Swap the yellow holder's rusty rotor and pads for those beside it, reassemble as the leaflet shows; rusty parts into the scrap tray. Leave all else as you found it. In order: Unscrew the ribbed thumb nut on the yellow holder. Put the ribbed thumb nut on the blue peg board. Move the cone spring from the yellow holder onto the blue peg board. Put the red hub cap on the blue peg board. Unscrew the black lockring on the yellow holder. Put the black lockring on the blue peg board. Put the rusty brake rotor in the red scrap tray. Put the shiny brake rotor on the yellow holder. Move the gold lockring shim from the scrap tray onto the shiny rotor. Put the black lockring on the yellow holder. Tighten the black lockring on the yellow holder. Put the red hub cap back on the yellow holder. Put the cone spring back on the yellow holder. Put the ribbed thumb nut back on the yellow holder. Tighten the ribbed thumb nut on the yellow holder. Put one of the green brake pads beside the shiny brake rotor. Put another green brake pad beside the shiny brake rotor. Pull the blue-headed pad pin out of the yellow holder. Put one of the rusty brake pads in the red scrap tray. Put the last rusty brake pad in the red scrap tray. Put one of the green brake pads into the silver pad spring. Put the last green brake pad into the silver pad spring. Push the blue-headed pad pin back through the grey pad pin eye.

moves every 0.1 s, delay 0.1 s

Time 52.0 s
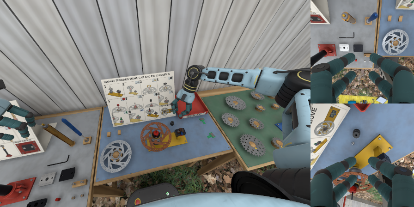C549 R534621339471592472575503434019t519482631i519518631m481518631r481482631e601547301 L400574290500600500598500520023t519520631i519480631m481480631r481520631e376540221

R473552495485557522500
R477553496488549520500
R485540497493534514500
R493523498
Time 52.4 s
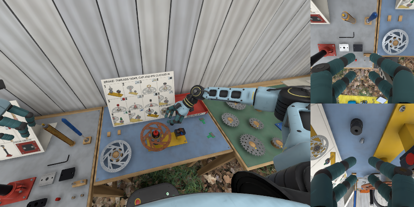C549 R524637338438577485524501403019t519482631i519518631m481518631r481482631e604558298 L400574290500600500598500520023t519520631i519480631m481480631r481520631e376540221

hold
hold
hold
hold
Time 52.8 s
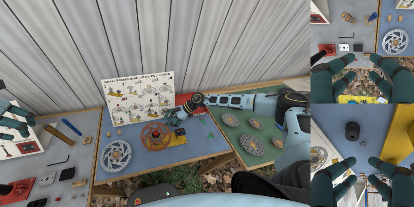C549 R523641338434574491513500401019t519482631i519518631m481518631r481482631e606561296 L400574291500600500598500520023t519520631i519480631m481480631r481520631e376540221

R499505499499501504500t500502499i500497499m500497499r500503499
R497511498499502508500t500506498i500491497m500491497r500509497
R495516497499502511500t500503499i500496499m500497499r500503499
R495518497499503512500t500506498i500491497m500491497r500509497
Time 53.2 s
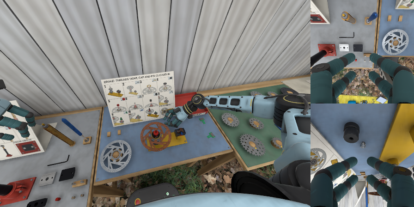C549 R522643338430571491512500401012t519486630i519514630m481514629r481486629e606563296 L400574291500600500598500520023t519520631i519480631m481480631r481520631e376540221

R495518498499502511500t500497501i500504502m500504502r500496502
R496518498499502508500
R498516498
R499513499500501503500t500498501
